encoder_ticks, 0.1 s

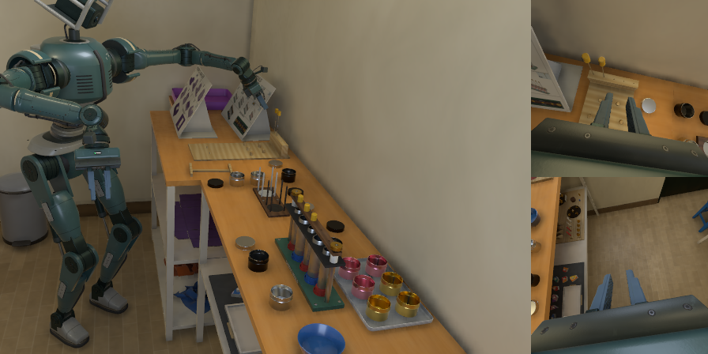R joints 107 60 -113 82 -114 69 -110, 590 -488 230, 42 -40 -82, -67 -74 1, 25. L joints 89 73 -88 83 61 -72 56, 548 565 229, 42 39 -82, 67 -74 -1, 24. Torso joints 435. Base. Camera 1413 -1327 830, -36 83 -41, 90 44 9
3263,2732,766,2984,748,2836,801,25,3065,2873,1052,2992,2739,1234,2690,24,435,0,0,2048

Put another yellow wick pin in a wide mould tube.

3263,2732,766,2984,748,2836,801,25,3051,2852,1061,2890,2760,1278,2616,24,435,0,0,2048
